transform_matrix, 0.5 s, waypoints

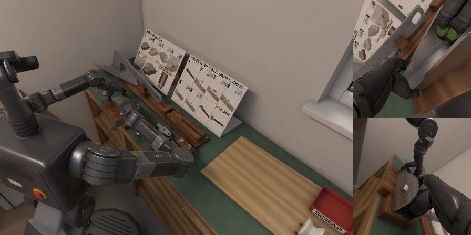R 520 12 72, 50 23 -84, 51 70 50, 45, tips 15 22 124, 23 85 126, 7 80 125, -10 42 59, -21 40 53. L 619 149 52, 10 15 -98, -81 59 1, 71, tips 15 -8 125, 20 -99 126, 4 -90 125, -13 -90 122, -28 -93 107. Base. Camera -282 -567 941, 68 25 -69, 36 -93 1
right matrix: -0.703 0.509 0.497 0.520 0.673 0.702 0.233 0.012 -0.230 0.498 -0.836 0.072; gripper: 0.045; thumb: 0.015 0.022 0.124; index: 0.023 0.085 0.126; middle: 0.007 0.080 0.125; ring: -0.010 0.042 0.059; little: -0.021 0.040 0.053
left matrix: -0.579 -0.809 0.104 0.619 -0.794 0.588 0.152 0.149 -0.184 0.006 -0.983 0.052; gripper: 0.071; thumb: 0.015 -0.008 0.125; index: 0.020 -0.099 0.126; middle: 0.004 -0.090 0.125; ring: -0.013 -0.090 0.122; little: -0.028 -0.093 0.107
base: 0.000 0.000 0.000

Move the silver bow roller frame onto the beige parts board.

right matrix: -0.701 0.512 0.496 0.521 0.676 0.699 0.233 0.012 -0.227 0.498 -0.837 0.077; gripper: 0.030; thumb: 0.018 0.052 0.115; index: 0.023 0.075 0.126; middle: 0.005 0.063 0.121; ring: -0.010 0.043 0.056; little: -0.021 0.041 0.052
left matrix: -0.581 -0.806 0.110 0.618 -0.793 0.591 0.149 0.150 -0.185 0.000 -0.983 0.057; gripper: 0.056; thumb: 0.017 -0.040 0.119; index: 0.020 -0.085 0.128; middle: 0.004 -0.084 0.124
